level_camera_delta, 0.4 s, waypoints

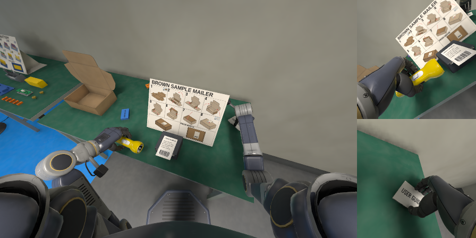R 389 626 449, 1 100 1, 80 -2 60, 53, tips 16 15 124, 20 82 126, 4 84 125, -12 80 122, -27 81 109. L -239 490 243, 13 95 28, -40 30 -86, 31, tips 15 -25 124, 21 -70 125, 4 -71 125, -12 -70 122, -27 -69 109. Base. Head 0 53. Camera 645, 0 80 61, 100 0 0

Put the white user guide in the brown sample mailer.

R502496498500500500485t502526494i500486498m500491499r500500500l500501500 L500500500500500500485t500483496i500510498m500503499r500504499l500500500 B500500500 E499500
